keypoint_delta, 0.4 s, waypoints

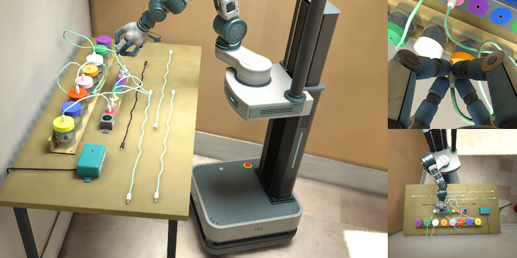R -253 860 1628, -59 79 17, -45 -15 -88, 14, tips 0 -15 155, 12 0 153, 0 18 156, -18 0 156. Base. Camera 1049, 4 61 79, 100 -6 0

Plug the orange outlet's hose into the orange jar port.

R417489493486499457494494488t500500500i500500500m500493497r507500497 B500500500
